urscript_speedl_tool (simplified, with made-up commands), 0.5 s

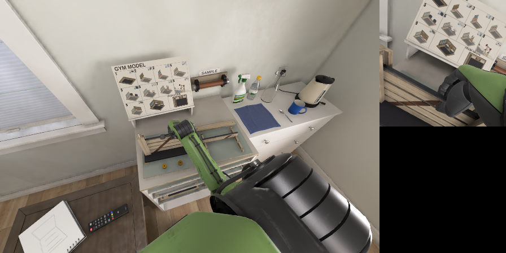R -96 630 431, -16 99 1, -23 -5 97, 8, tips 15 36 124, 24 58 125, 6 59 125, -10 43 56. Base. Head -33 52. Camera 786, 0 79 62, 100 0 0

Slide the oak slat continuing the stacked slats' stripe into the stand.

speedl(in_tool([0.000, 0.000, 0.001, 0.00, 0.00, 0.00]), a=5)
rq_move(213)
set_thumb([-0.002, -0.045, 0.013])
set_index([0.003, 0.026, 0.007])
set_middle([0.002, 0.026, 0.008])
set_ring([0.000, 0.000, 0.000])
set_base([0.000, 0.000, 0.000])
set_head([0.00, 0.00])
